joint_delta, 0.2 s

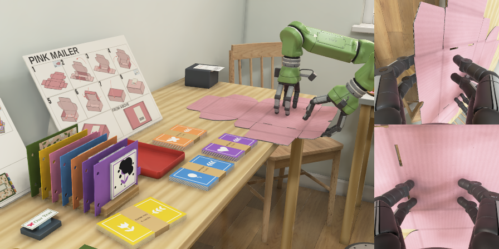R joints -19 -9 55 56 135 127 65, 485 -57 798, 1 1 -100, 2 100 1, 74, tips 19 -45 147, 18 45 147, -18 47 147, -18 -46 147. L joints -44 -43 21 122 -1 -86 -110, 352 84 806, 62 -1 -78, 78 0 62, 55, tips 19 35 147, 18 -36 146, -18 -36 146, -18 35 147. Torso joints 688. Base. Camera 124 1471 1278, 41 -84 -34, -89 -45 2

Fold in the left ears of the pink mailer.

R498504483497507482513505t500500500i500504501m500499500r500503501 L581535582490665326449499t500500500i500500501m500500501r500500500 T499 B500500500
